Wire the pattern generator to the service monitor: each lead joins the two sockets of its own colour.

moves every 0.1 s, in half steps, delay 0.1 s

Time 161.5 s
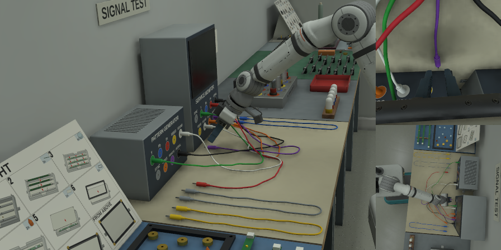C519 R510650634445582515474500403023e606552580

R500524500
R501530502
R501526502
R502518499
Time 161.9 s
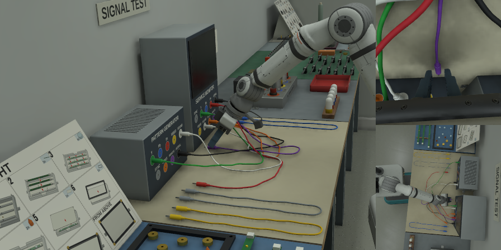C519 R509655634445582515475500403023e605553581

hold
R500504500
hold
R500500500500500500477
R500498500
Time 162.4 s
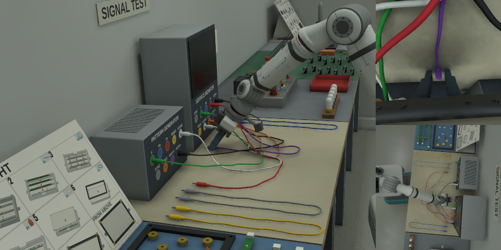C519 R510657634445582515475500403023e604554582

hold
hold
hold
hold
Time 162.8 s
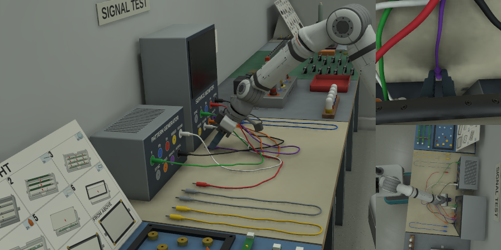C519 R510657634445582515475500403011e604554582

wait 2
R500490500
R499478498
R497460490
R492446479500502500500
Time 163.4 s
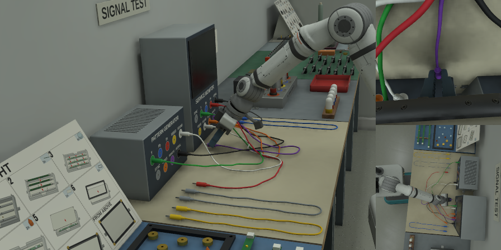C519 R510654634445582515475500403011e604553581

R485432461
R478428442500504500500
R473428431
R472430427498504501500
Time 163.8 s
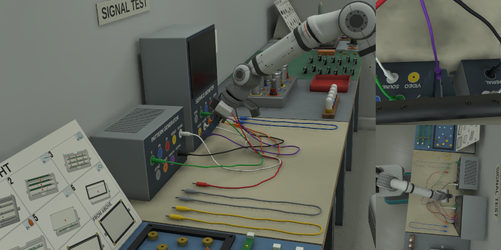C519 R506640624445582516473500404011e609549574

R470436423498504501500
R469444417500504500500
R468464413501504502500
R466484414499506502500
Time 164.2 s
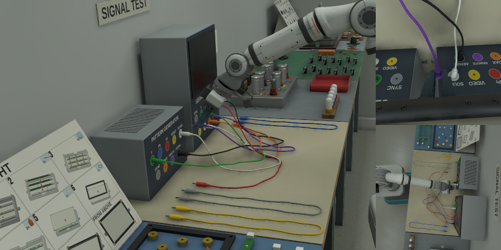C519 R499627608445582518470501405011e613546566

R470510421
R472530429500504500500
R477556440
R479572448498502501500
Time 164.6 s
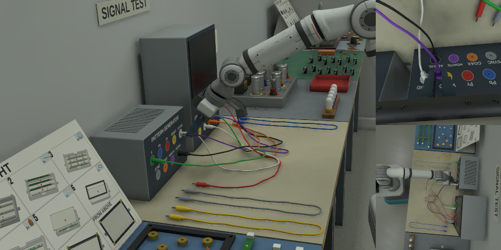C519 R493631591445581520467501406011e610547561

R481570462
R482558472
R484538486500500500500
R486520495
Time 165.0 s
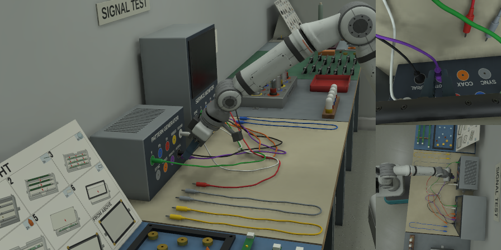C519 R489644584446582519466500406011e602550560

R492506500
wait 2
R500500500
hold
R496500501
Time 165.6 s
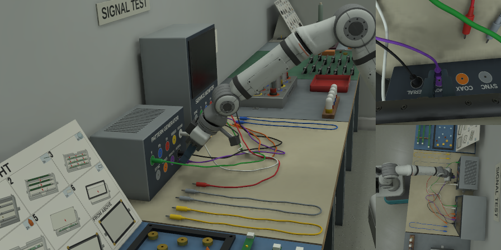C519 R488646584446582519466500406011e600551560

R492500502
R489500505
R489500505
R487500506
